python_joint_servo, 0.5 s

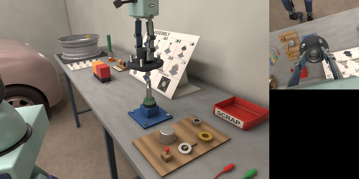R joints -26 17 1 92 0 71 9, 460 215 250, 0 0 -100, -31 95 0, 57. Torso joints 352. Camera 301 -425 415, 16 89 -42, 98 -20 -6
arm.servo_j([-0.453, 0.293, 0.012, 1.608, -0.003, 1.237, 0.149])
arm.gripper.move(0.057)
torso.move(0.352)

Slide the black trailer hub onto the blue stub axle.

arm.servo_j([-0.407, 0.278, -0.005, 1.665, 0.003, 1.193, 0.088])
arm.gripper.move(0.045)
